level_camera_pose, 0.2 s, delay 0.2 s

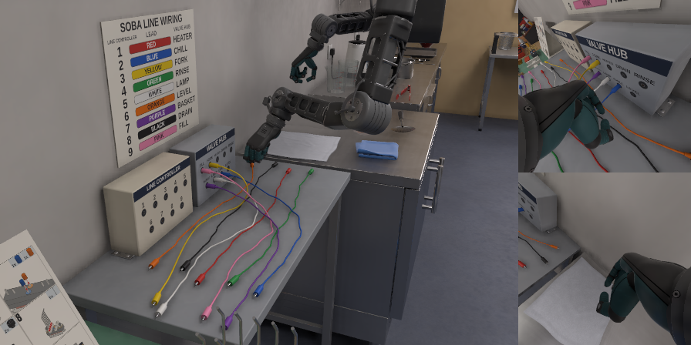R 177 408 1867, 20 98 -6, -95 21 22, 4, tips 17 33 106, 18 61 108, 6 43 74, -10 40 66. L -10 584 1497, -7 96 27, 69 -15 71, 5, tips 18 -33 106, 18 -62 107, 6 -43 74, -10 -40 66. Base. Camera 672, 0 39 92, 100 0 0
R544602717520598494405521522004t500500500i500500500m500500500r500500500 L497646624493596527569485571005t500500500i500500500m500500500r500500500 B500500500

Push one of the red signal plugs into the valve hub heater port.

R544602717520598495405521522005i499500500 L513647637501596530597491524005t500500501r500500501
